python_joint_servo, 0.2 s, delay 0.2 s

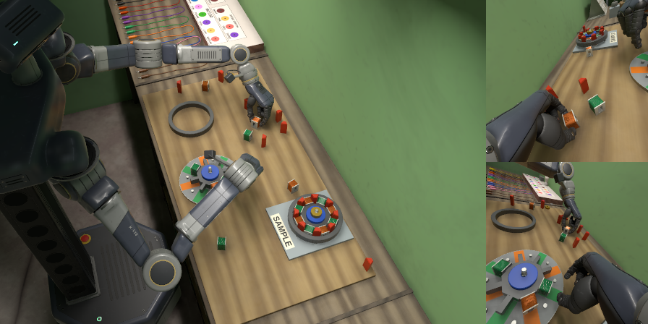R joints 56 56 -71 91 80 -74 -12, 495 -161 876, -18 21 -96, 74 67 1, 17, tips 15 24 125, 15 69 126, 7 44 67, -10 42 59, -22 40 53. L joints 15 71 -65 34 95 -66 -39, 650 74 832, -22 -17 -96, -63 78 0, 10, tips 15 -30 124, 15 -66 125, 7 -44 72, -10 -40 64, -21 -39 57. Torso joints 523. Base. Camera 220 -947 2011, 22 58 -79, 94 -34 0
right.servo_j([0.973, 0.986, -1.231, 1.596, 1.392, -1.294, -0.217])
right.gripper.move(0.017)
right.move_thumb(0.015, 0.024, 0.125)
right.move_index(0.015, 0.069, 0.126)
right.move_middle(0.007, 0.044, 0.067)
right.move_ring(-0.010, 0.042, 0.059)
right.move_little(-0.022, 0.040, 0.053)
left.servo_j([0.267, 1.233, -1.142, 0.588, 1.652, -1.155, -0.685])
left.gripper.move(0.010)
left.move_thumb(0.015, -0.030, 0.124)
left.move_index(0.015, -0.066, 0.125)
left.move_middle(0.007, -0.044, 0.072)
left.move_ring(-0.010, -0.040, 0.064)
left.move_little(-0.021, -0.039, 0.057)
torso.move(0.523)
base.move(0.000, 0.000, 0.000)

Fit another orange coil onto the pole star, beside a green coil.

right.servo_j([0.826, 1.126, -1.274, 1.529, 0.984, -1.179, 0.124])
right.gripper.move(0.018)
right.move_thumb(0.014, 0.025, 0.125)
right.move_middle(0.006, 0.044, 0.072)
right.move_ring(-0.010, 0.040, 0.066)
right.move_little(-0.021, 0.039, 0.059)
left.servo_j([0.307, 1.269, -1.160, 0.684, 1.650, -1.183, -0.597])
left.gripper.move(0.000)
left.move_thumb(0.017, -0.046, 0.119)
left.move_index(0.018, -0.049, 0.120)
left.move_middle(0.007, -0.044, 0.067)
left.move_ring(-0.010, -0.040, 0.059)
left.move_little(-0.021, -0.040, 0.054)
